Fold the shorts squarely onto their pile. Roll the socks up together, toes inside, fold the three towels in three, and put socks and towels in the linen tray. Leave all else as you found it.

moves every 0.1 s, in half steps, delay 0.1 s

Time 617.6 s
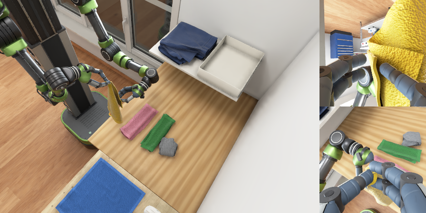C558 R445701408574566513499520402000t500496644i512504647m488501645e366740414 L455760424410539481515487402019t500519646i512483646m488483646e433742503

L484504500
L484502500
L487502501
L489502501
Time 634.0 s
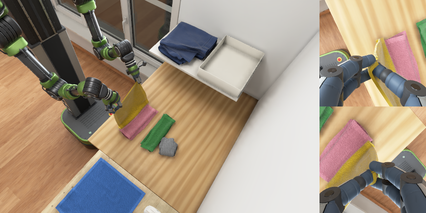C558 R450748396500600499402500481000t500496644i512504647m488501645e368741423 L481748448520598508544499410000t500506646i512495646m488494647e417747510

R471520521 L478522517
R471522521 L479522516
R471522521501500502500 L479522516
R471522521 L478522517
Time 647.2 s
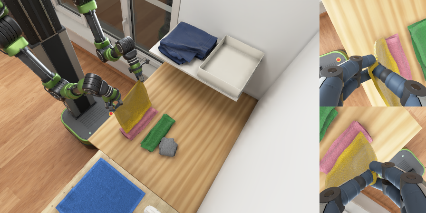C558 R451739395499600499402499481000t500496644i512504647m488501645e374738420 L485739445520598508544499410000t500506646i512495646m488494647e424744502

R469506522 L472508520
R469512522 L474510519
R471514521 L474514519
R471516521 L474514519
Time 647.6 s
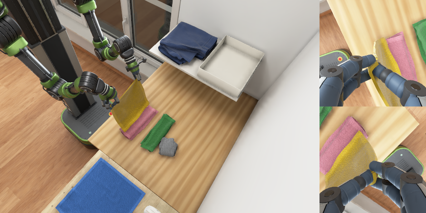C558 R446741398499600499402499481000t500496644i512504647m488501645e369741423 L481741448520598508544499410000t500506646i512495646m488494647e420746506

R471516521 L474516519
R471518521 L474518519
R472520520 L476520518
R476522518 L478524517
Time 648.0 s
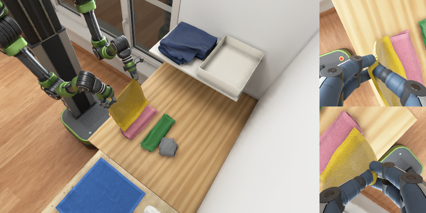C558 R442744401499600499402499481000t500496644i512504647m488501645e364743426 L477744451520598508544499410000t500506646i512495646m488494647e416748511

R479526516 L480526513
R481530515 L482530512
R482532512 L484532512
R482530512 L482532512
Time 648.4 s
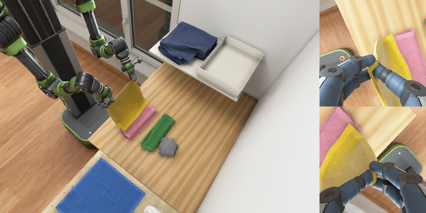C558 R438750404499600499402499481000t500496644i512504647m488501645e358745429 L473750453520598508544499410000t500506646i512495646m488494647e412749516

R482530512 L482530512
R480530513 L483530514
R480530513 L483530514
R480530513 L481530515
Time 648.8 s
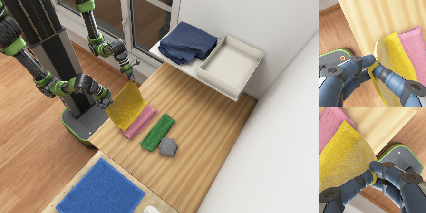C558 R436754406499600499402499481000t500496644i512504647m488501645e353747431 L471754455520598508544499410000t500506646i512495646m488494647e407749521

R479530516 L481528515
R479528516 L481528515
R478528514 L479528516
R478528514 L478528514
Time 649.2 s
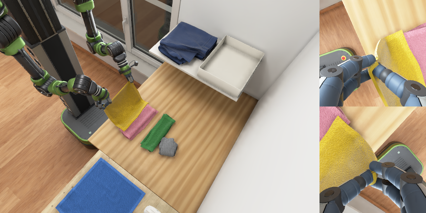C558 R432759408499600499402499481000t500496644i512504647m488501645e347748434 L468759457520598508544499410000t500506646i512495646m488494647e403749526

R477528515 L477528515
R478526517 L478528514
R478526517 L478528517
R481520515 L481522515
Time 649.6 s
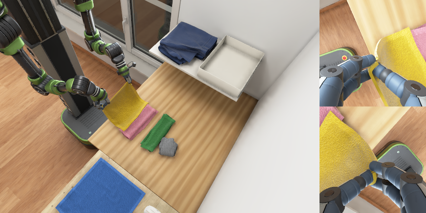C558 R429764411499600499402499481000t500496644i512504647m488501645e341749436 L464764460520598508544499410000t500506646i512495646m488494647e399749532

R485516511 L484516512
L491510508
R495504503
hold
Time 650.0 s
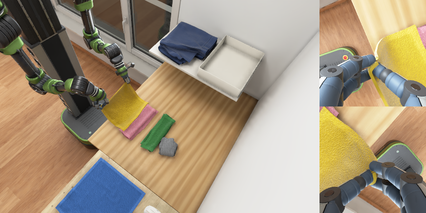C558 R427766412499600499402499481000t500496644i512504647m488501645e339749437 L463767461520598508544499410000t500506646i512495646m488494647e397748535

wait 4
L498498501
hold
R497500502 L497498502
R493500504 L495498503
R489498509 L491498505
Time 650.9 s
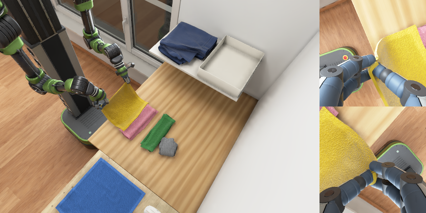C558 R427767412499600499402499481000t500496644i512504647m488501645e338749438 L462767461520598508544499410000t500506646i512495646m488494647e396748535

R484498512 L489498509
R481498515 L485498511
R478498517 L485498511
R478498517 L485498511
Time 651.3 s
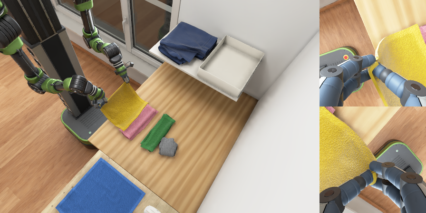C558 R424766414499600499402499481000t500496644i512504647m488501645e335749439 L461766462520598508544499410000t500506646i512495646m488494647e395748537

R478498514 L485498511
R480498513 L485500511
R484498512 L487500510
R487498510
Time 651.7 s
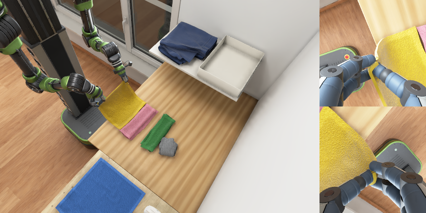C558 R421766416499600499402499481000t500496644i512504647m488501645e332749440 L458767464520598508544499410000t500506646i512495646m488494647e394748539

hold
L497498502
hold
hold
R492498507 L494498506
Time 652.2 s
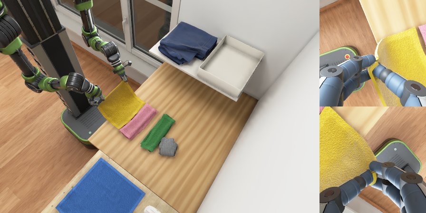C558 R420766417499600499402499481000t500496644i512504647m488501645e331749440 L458766464520598508544499410000t500506646i512495646m488494647e393747539

R485498511 L491498508
R485498511
hold
L497498502
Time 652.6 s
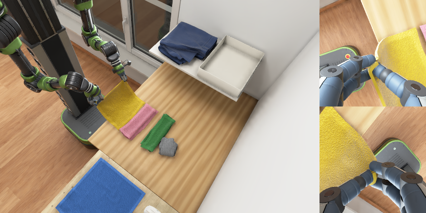C558 R418766418499600499402499481000t500496644i512504647m488501645e329749441 L457766465520598508544499410000t500506646i512495646m488494647e393747541

R498498501
hold
hold
hold
hold
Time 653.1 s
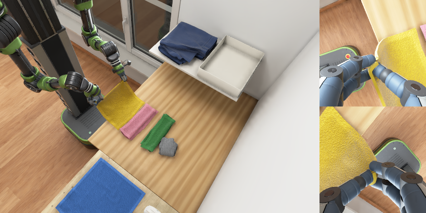C558 R418766418499600499402499481000t500496644i512504647m488501645e329749441 L457766465520598508544499410000t500506646i512495646m488494647e393747540

R503498498 L502498499
R509498492 L507498496
R519498485 L515496489
R528496480 L522496486
R532496475 L524496482
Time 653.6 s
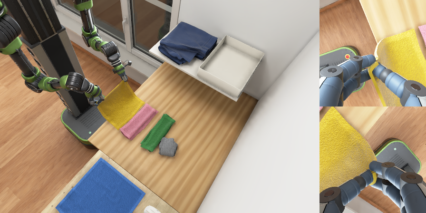C558 R421766416499600499402499481000t500496644i512504647m488501645e333749440 L459766464519598508544499410000t500506646i512495646m488494647e394748538

R534496474 L526496481
R532496475 L526496481
R532496475 L526496481
R532496475 L528496480
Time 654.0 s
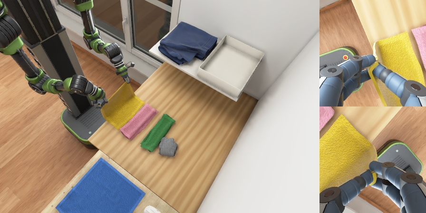C558 R427765412499600499402499481000t500496644i512504647m488501645e339749437 L464765460520598508544499410000t500506646i512495646m488494647e398749533

R533496477 L529496479
R533498477 L530496476
R532498475 L530498476
R534500474 L532500475
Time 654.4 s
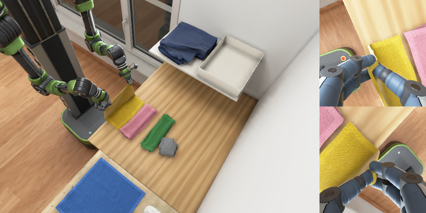C558 R433765408499600499402499481000t500496644i512504647m488501645e345748434 L469765456519598509544499410000t500506646i512495646m488494647e402749527

R531504473 L533504477
R529510474 L531508478
R527514475 L531514478
R528516477 L528516477
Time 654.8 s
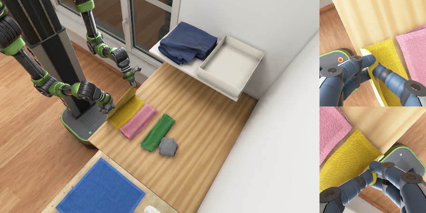C558 R439766403499600499402499481000t500496644i512504647m488501645e350747432 L475767452519598509544499410000t500506646i512495646m488494647e406749523

R528518477 L529520479
R527522478 L528522480
R527524478 L526524481
R524526482 L526524481
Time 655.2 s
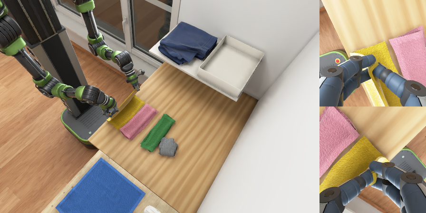C558 R444770399499600499402499481000t500496644i512504647m488501645e354747430 L480770449519598509544499410000t500506646i512495646m488494647e408749520

R524526482 L524526482
R522528483 L522528483
R521530484 L521530484
R519532485 L519532485
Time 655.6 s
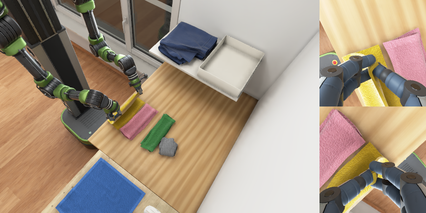C558 R448775396499600499402499481000t500496644i512504647m488501645e357746429 L484775446519598509544499410000t500506646i512495646m488494647e411749517

R517532486 L518532488
R514530488 L515528489
R509524492 L511522491
L507514496
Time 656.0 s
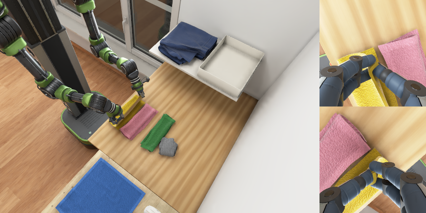C558 R451780394499600499402499481000t500496644i512504647m488501645e358745428 L487780443519598509544499410000t500506646i512495646m488494647e412749516

R502506499 L502506499
hold
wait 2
R501502497 L503502498
R506506494 L507506496
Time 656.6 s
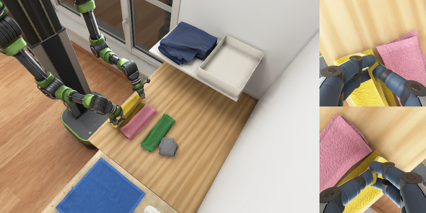C558 R451781394499600499402499481000t500496644i512504647m488501645e358745427 L487781443520598508544499410000t500506646i512495646m488494647e412749516

R509512492 L509514492
R508520493499502498500 L509522492
R501520497500504488500 L503522498490500499500
R492520502500506479500 L496522505479500496500
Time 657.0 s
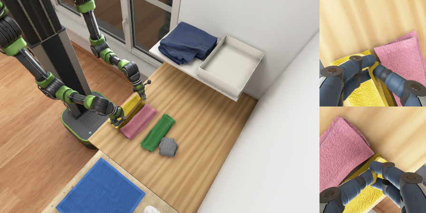C558 R453784393500600499402499481000t500496644i512504647m488501645e359745427 L489784442520598508544499410000t500506646i512495646m488494647e413748515

R482518508502508471500 L486520512471500493500
R476518514501508469500 L480518518468500493500
R470518517503508469500 L477518520468500493500
R471518518503510469500 L478518522469500494500
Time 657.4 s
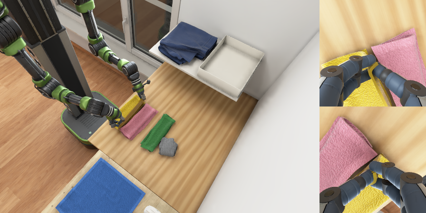C558 R451787394515599500402515485000t500496644i512504647m488501645e348748432 L488788443523597493543483411000t500506646i512495646m488494647e405749524

R470518517502510471500 L476518523471500493500
R470518517500510472500 L474516524472500495500
R470516519500508472500 L472516523472500495500
R468518520501506474500 L472516525474500494500
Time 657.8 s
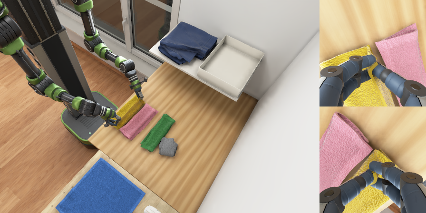C558 R446790397531595500405531491000t500497643i512504647m488501645e336749438 L484791446526594477543468416000t500505646i512495646m488494647e395749532

R468518520501508474500 L474518524474500494500
R470520519503508473500 L474518524474500494500
R470522519502508471500 L475520521472500495500
R471522518501508474500 L477522520474500494500
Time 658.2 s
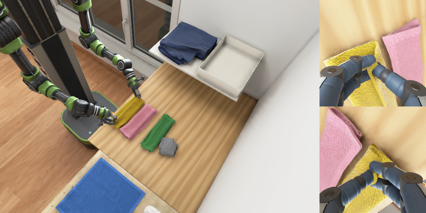C558 R442793400546589500411546495000t500497643i512504647m488502645e325749444 L479794450529588463541454421000t500505646i512495646m488494647e387747538

R471524518501508474500 L477522520474500494500
R472524516501508474500 L479522519474500494500
R476522514501506477500 L482518517476500495500
R482518508501506481500t500526483 L488514511481500495500
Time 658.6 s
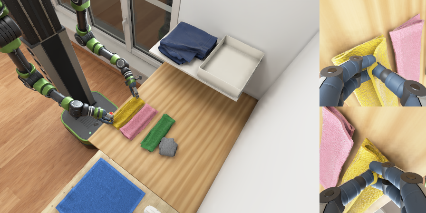C558 R438797403559581499419559499000t500497643i512504647m488502645e318747449 L476797452531581450539441429000t500505646i512495646m488494647e381745540

R490510506 L492508507487500498500
hold
hold
hold
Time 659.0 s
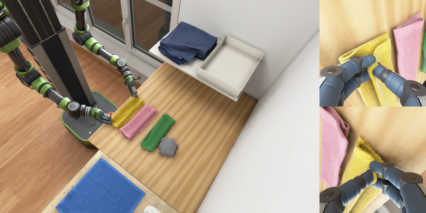C558 R436799403564577498423564501000t500497643i512504647m488502645e316747451 L474799453533577445538436434000t500505646i512495646m488495647e379744540

L498498501
hold
Rt500523485i500477486m500483490 Lt500473482i500520488m500522488
Rt500508494i500492493m500496496 Lt500488492i500507495m500508495
Rt500490501i500508498m500511501 Lt500507498i500492499m500493499
Rt500483502i500514499m500517501 Lt500514500i500486500m500487500
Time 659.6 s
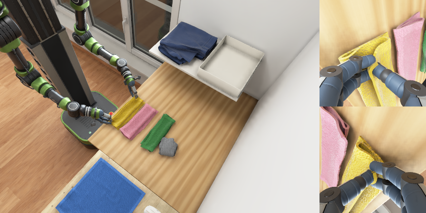C558 R436799404564577498423564501000t500496642i512506646m488503644e316747451 L474799453533577445538436434000t500506644i512494645m488494646e379744540

Rt500481503i500515500m500518502 Lt500516501i500485501m500486501
Ri500513501m500513502 Li500488501m500489501
Rt500496501i500505501m500505501 Lt500505501i500496501m500496501
Rm500500501 Lt500500501
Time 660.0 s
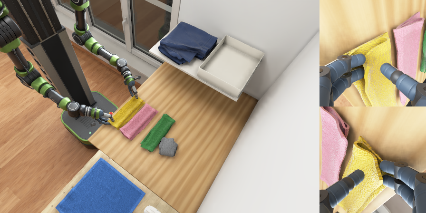C558 R436799404564577498423564501024t500479646i512520647m488520647e316747451 L474799453533577445538436434023t500521646i512480647m488481647e379744540

Rt500502500i500498500m500498500 Lt500499500m500501500
R499498503 L498498501i500501500
R499496503 L497496499
R500494504 L497494499
R502494503 L497494499
R502494503 L497494499
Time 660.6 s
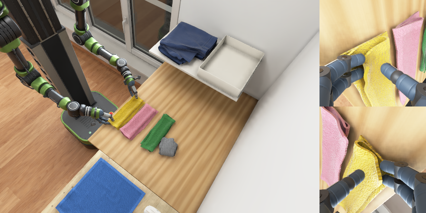C558 R436798404564577498423564501022t500480645i512519647m488519647e316747451 L474798453533577445538436434022t500520645i512481647m488481647e379744540

R497496502 L499496503
R491496500 L502498508503500501500
R481498499 L507498517506500503500
R472498500 L511498524510500506500
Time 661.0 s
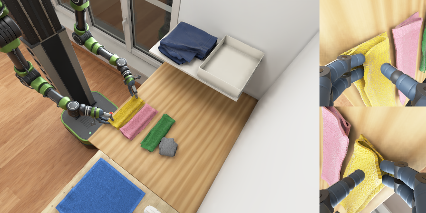C558 R435798404564577498423564501022t500480645i512519647m488519647e315747451 L475798454532578446539437433022t500520645i512481647m488481647e379744540

R462496498 L515494531515498510500
R452492497 L520490539521498513500
R448480497 L523478545528496517500
R446464498 L524462546533496518500
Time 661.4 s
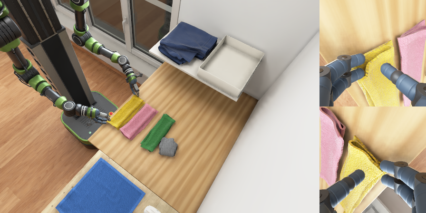C558 R428796403564577498423564501022t500480645i512519647m488519647e312745456 L477796460527585454543447427022t500520645i512481647m488481647e379745537

R457444497498498505500 L524442539535494522500
R475422493498494517500 L523422524538494522500
R491424489498494522500 L519424514531494519500
R499448489 L513448507
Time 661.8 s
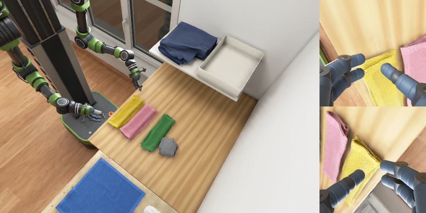C558 R423786402558581499419558498022t500480645i512519647m488519647e311744459 L481786465517595472550468420022t500520645i512481647m488481647e386747533

hold
hold
hold
hold
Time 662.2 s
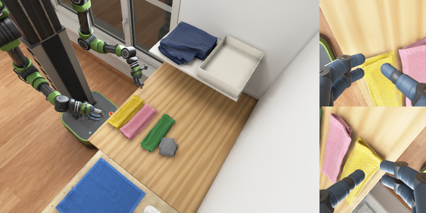C558 R423783402555583499417555498022t500480645i512519647m488519647e312745458 L482783466515596476552472419022t500520645i512481647m488481647e389748532

R501498493483494503500t500496500i500504500m500504500 Lt500504500i500496500m500496500
R502500483467488507500t500487500i500513500m500512500 Lt500513500i500488500m500487500
R504502475455482509500t500486500i500514500m500514500 Lt500514500i500486500m500486500
R507502471450480510500
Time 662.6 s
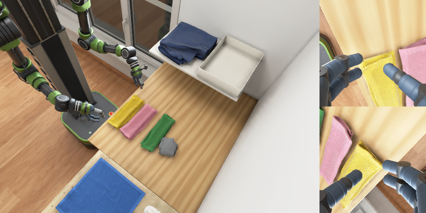C558 R423783399553584490416552486040t500471645i512528647m488527647e312745457 L482783466515596476552472419040t500529646i512472647m488472647e389748532

R508502470450480510500
R510498469450480510500
R513496470449478508500
R516494471448476509500
